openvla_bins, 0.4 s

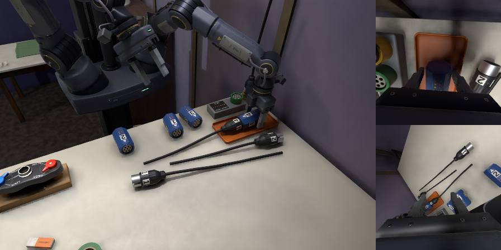R -91 -136 702, 48 82 31, -81 28 52, 57. L 246 -24 951, -4 75 66, 41 61 -67, 66. Camera 646, 1 -74 -67

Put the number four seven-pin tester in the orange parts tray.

128 128 128 128 128 128 132 129 109 111 128 128 128 154
